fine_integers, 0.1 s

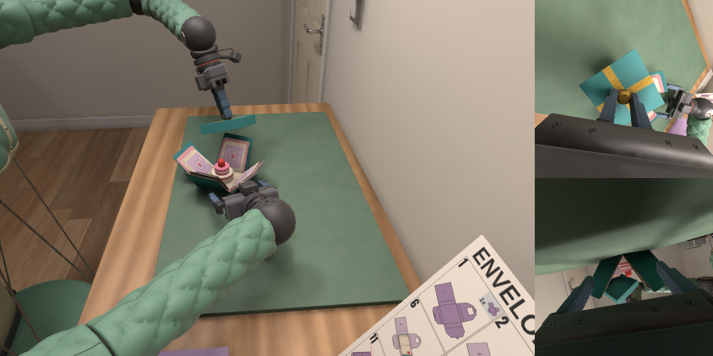R 715 -195 53, -19 92 -34, -98 -20 0, 109. L 721 24 147, 23 -40 -89, 19 -88 44, 22. Base. Camera 641 -875 586, 17 79 -59, 98 -21 0
71484,-19459,5269,-16359,13280,11421,10904,72061,2395,14725,26693,3250,2537,2246,0,0,0

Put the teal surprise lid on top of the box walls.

71466,-19400,5216,-16365,13285,11425,10904,67644,3641,14627,25424,3229,2538,1659,-9,10,0
